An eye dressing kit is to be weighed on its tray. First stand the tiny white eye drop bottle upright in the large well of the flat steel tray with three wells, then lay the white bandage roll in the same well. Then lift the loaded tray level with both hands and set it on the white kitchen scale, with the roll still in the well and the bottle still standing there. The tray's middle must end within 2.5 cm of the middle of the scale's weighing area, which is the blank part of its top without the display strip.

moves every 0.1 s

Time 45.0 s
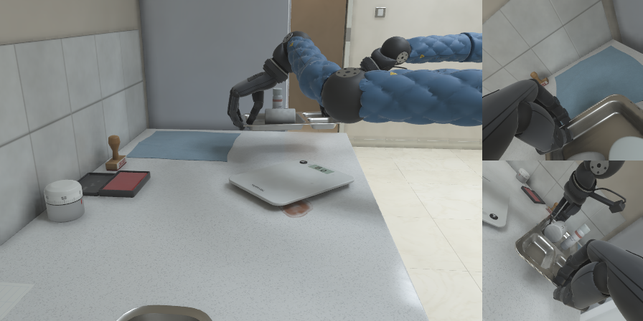C519 R559564528475596511403475494001t516539624i524557624m506557625r486542557e671522543 L500564508490599508599509507002t517465623i524446624m506446625r487446622e546533431

R494498464500496500500 L497498455500495500500
R495498465500496500500 L498499456500495500500
R496498465500495500500 L499498456499495500500
R496498465500495500500 L499498456499495500500
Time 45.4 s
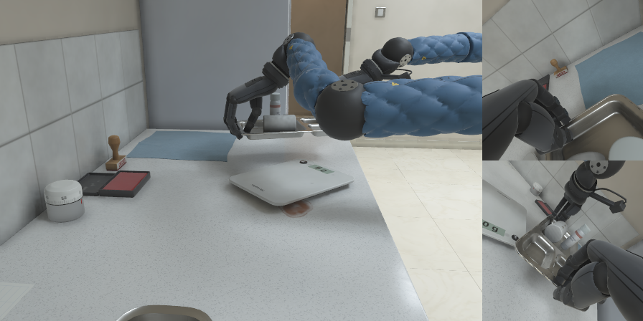C519 R556564512474596509404475487001t516539624i524557624m506557625r486542556e666522538 L499564489490599507599509513002t517465623i524446624m506446625r487446622e541535414

R495498465500496500500 L499498456500495500500
R495498464500496500500 L499499456500495500500e497498463
R495498464500496501500 L499498456500495500500
R495498465500496501500 L499498456500495500500
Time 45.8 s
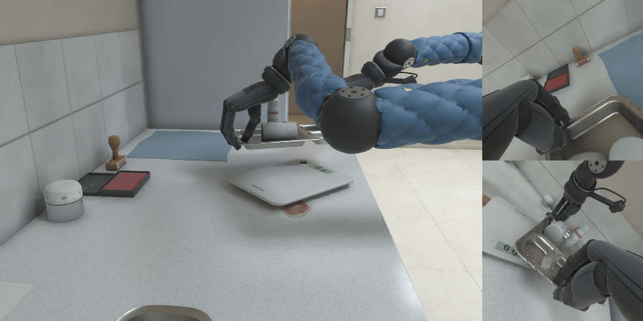C519 R553564496473596507405475481001t516539624i524557624m506557625r486542556e660521533 L497564469489599507597509520002t517465623i524446624m506446625r487446622e539535396

R495499465500495500500 L499499457499496500500
R494498465500495500500 L498498457499495500500
R494497465500496500500 L499498457500495500500
R495498465500496500500 L499497456500495500500
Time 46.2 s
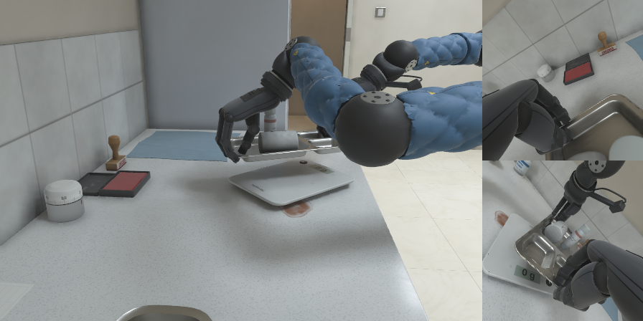C519 R549564481473596506407476474001t516539624i524557624m506557625r486542556e653521525 L496564450489599507596509527002t517464623i524446625m506446625r487446622e541534379

R495499465500496501500 L499498457499495500500
R495502469500496501500 L500502462499496500500
R496507475500497500500 L500506469500496501500
R499513485499498500500 L501512482
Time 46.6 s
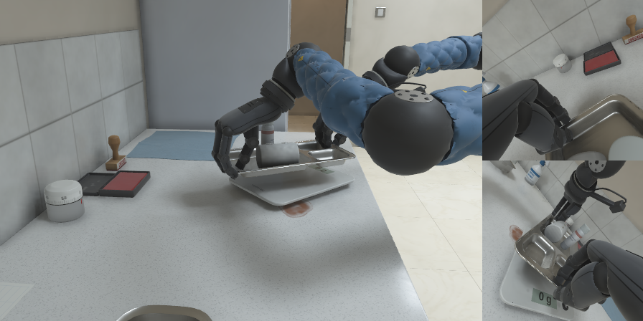C519 R546566468473596504408475469001t516539624i524557624m506557625r486542556e648522517 L495566434488599506594509532002t517464623i524446624m506446625r487446622e546531365

R501517495 L501517493
R501514499 L501515499
R502509499 L501509500
R502504499 L502503500
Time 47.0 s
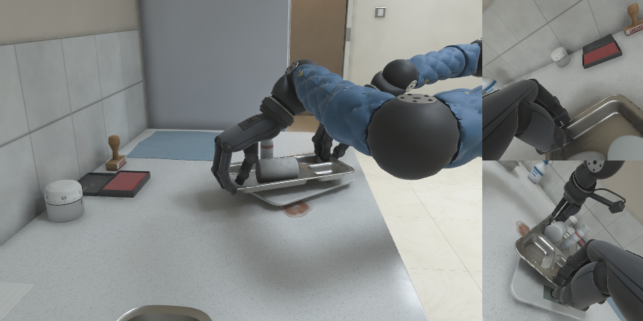C519 R546572467473596503408475468001t516539624i524557624m506557625r486542556e647526516 L495572433489599505594509533002t517464623i524446624m506446625r487446622e547531363

hold
hold
R503499500 L502499500
R503501500 L503501500
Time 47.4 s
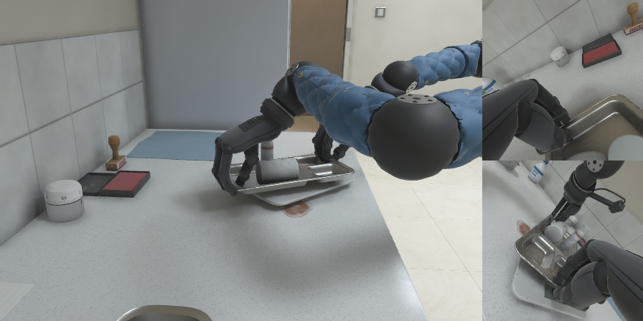C519 R547573468472596503408475469001t516539624i524557624m506557625r486542556e647526516 L495573433489599506594509532002t517464623i524446624m506446625r487446622e547531363

R503503500 L503503500
R503503500 L503503500
R503503500 L502502500
R502502500 L502501500
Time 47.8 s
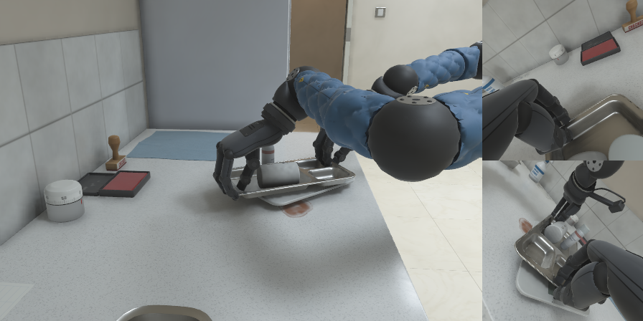C519 R547575468472596503408475469001t516539624i524557624m506557625r486542556e648528517 L495575433489599506594509532002t517464623i524446624m506446625r487446622e547532363

L502500500
Rt504518493i499492497m500491496 L502499500500500500500t502483494i499509497m500505498r500505498
R502499499t501506498i500497499m500497499 Lt501494498i500503499m500502499r500502499
Rt500499500i500501500m500501500 L501499500t500501500i500499500m500499500r500499500
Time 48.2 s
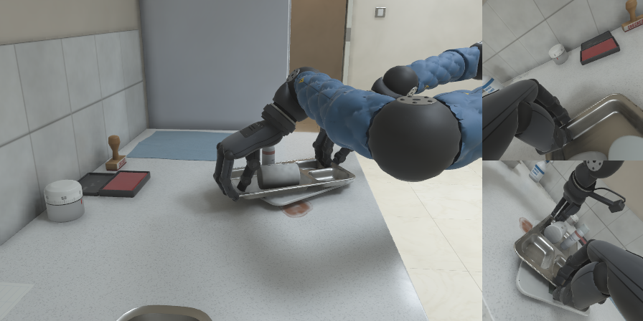C519 R547576468472596503409475469003t516538624i524557624m506557625r486542556e648528517 L496576433489599506594509532003t517465623i524445625m506446625r487446622e547532363

Rt500499500i500502500 L501499500t500501500m500499500r500499500
Rt500499500i500502500m500502500 Lt500502500i500498500m500498500r500498500
Rt500498500i500502500m500502500 Lt500502500i500498500m500498500r500498500
Rt500494500i501505500m500506500r500499502 Lt500506500i501493500m500493500r499493499
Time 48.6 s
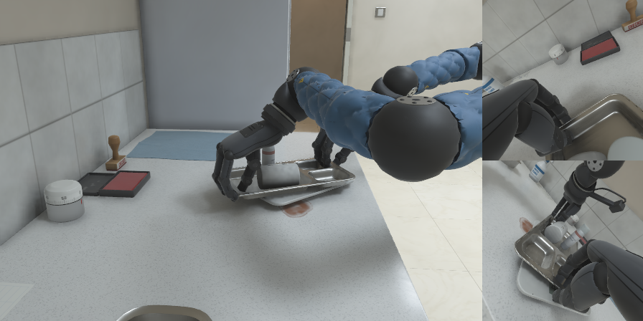C519 R547576468473596503408475469008t516535624i525560624m506560625r486542557e647528517 L495576434489599506594509532007t517467623i524442625m506443625r487443622e547532363

Rt501491499i501508500m500508499r500499505 Lt500510500i501491499m500490499r499493499
Ri501506500m500506499r500499505 Lt500511500i501493500r499492499
Rt501493500i500503500m500503500r500499506 Lt500509500
Rt500495500r500499505 Lt500507500
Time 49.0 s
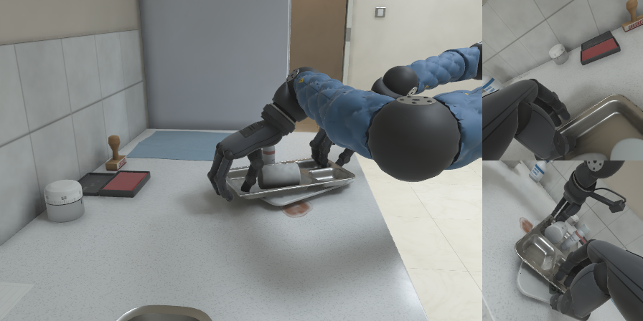C519 R547576468473596503408475469023t517527623i525566624m506566625r487541563e647528517 L495576433489599506594509533025t517476623i525434625m506434624r486434621e547532363

Rt500498500r500499504 Lt500505501
Rt500501500
Rr500500501 Lt499502501
Lt499501501
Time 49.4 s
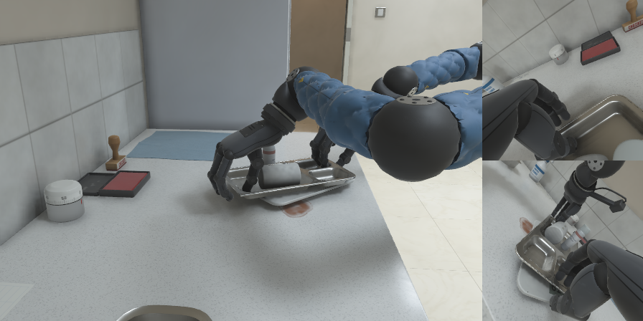C519 R547576468473596503408475469023t517527623i525566624m506567625r487540566e647528517 L495575434489599506594509533027t517477623i525434625m506434624r486434621e547532363

hold
Lt499500501
R502493500 L502495500
R502483500 L502487499t500499500
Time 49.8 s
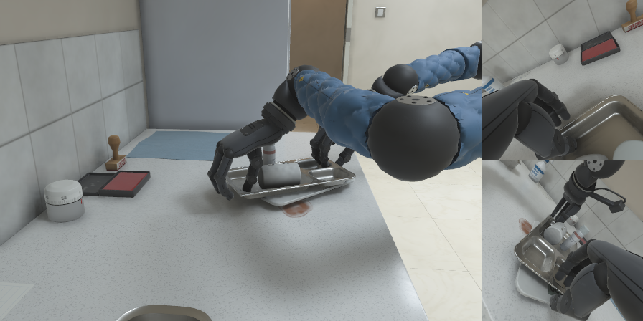C519 R547574468473596503408475469023t517527623i525566624m506567625r487540566e647528517 L496574434489599505594509532027t516477624i525434625m506434624r486434621e547532363

R502469500 L501475500t500497500
R502457500 L501464500t500496499
R508453501 L503458501t500502499i501494500m500494500r499494500
R518455503 L505456504500502500500t500509500i501488500m500489501r499489500
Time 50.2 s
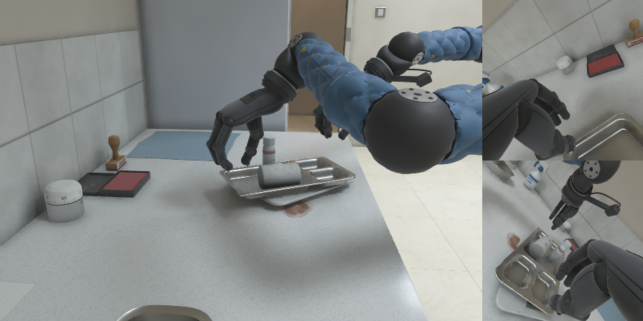C519 R549556468472596503408475469023t517527623i525566624m506567625r487540566e649518518 L496559434489599506594509532028t516476623i526431625m506430624r485431621e546530364

R531465505 L510459513501506500500t500515500i502484500m500485500r499488501e494493513
R543478507 L517467522502510500500t500518500i502483500m500484500r499486501
R550488509 L522477530502512499500t500518500i502483500m500483500r499484501
R552491509 L525485534502514499500t500518500i502484500m500482500r498482500
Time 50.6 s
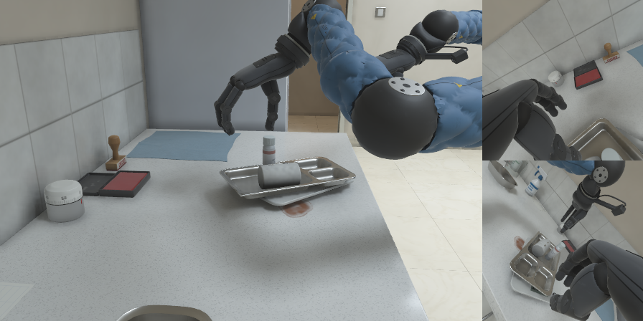C519 R568547471472596504409474469023t517527623i525566624m506567625r487540566e659510530 L503547445491599510598507517071t516497624i528409625m506410625r484412622e544528370

R552492509 L526490536502515499500t501517499i502483499m500482500r498480499
R552493509 L527493536501514498500t501513498i501488499m500486500r499487499
R551493508 L527495536500513498500r499491499
R549493508 L527498537499513498500t500503499i500498499e494499529
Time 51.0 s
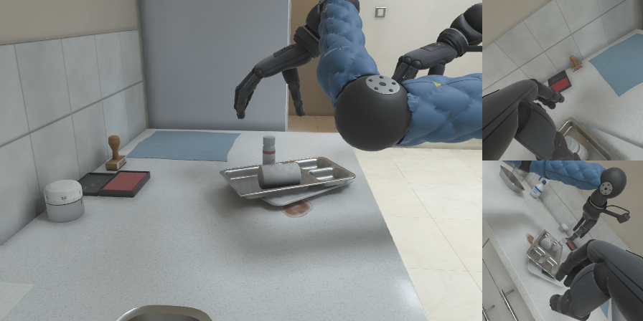C519 R590544475472596504409474469023t517527623i525566624m506567625r487540566e673507541 L515544461496599512600504496096t517512622i529396624m506393625r482394621e541529380

R542494507 L526501536498512499500
R531496505 L526503536497512499500
R519498503 L526507536496512499500
L526510536495511499500
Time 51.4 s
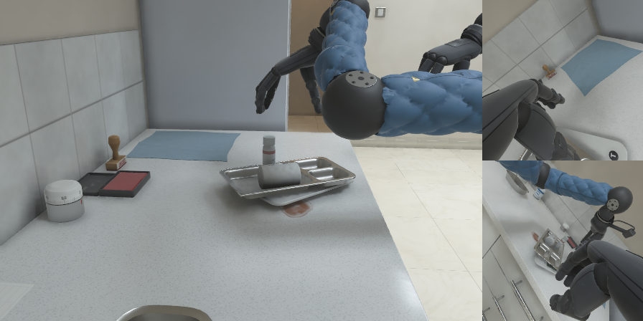C519 R601543477472596503409475469023t517527623i525566624m506567625r487540566e683505546 L526547477500600507597502477096t517513622i529398625m506393625r482393621e539529394

L523517532496509500500
R501499499 L519527525497507500500
R502499499501500500500 L513534516497504500500e501512512
L507537507
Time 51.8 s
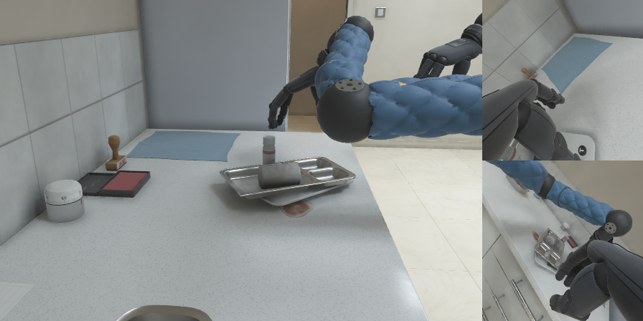C519 R601543477472596504408475468023t517527623i525566624m506567625r487540566e683505546 L533561487500600501595500469096t517513622i529398625m506393625r482393621e539534405

L502531501
L501523499
L501513499
hold
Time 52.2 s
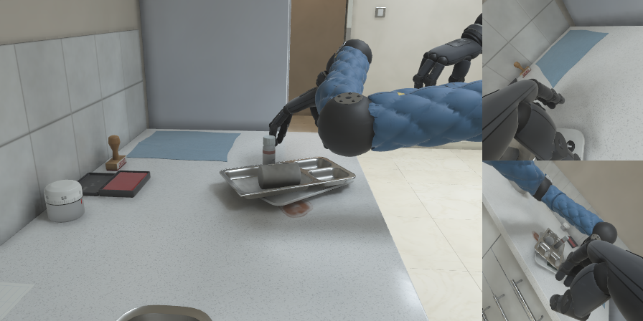C519 R601543477472596504408475468023t517527623i525566624m506567625r487540566e683505546 L533570487500600501595500469096t517513622i529398625m506393625r482393621e540538403

hold
hold
L501505500500501500500
L501513500
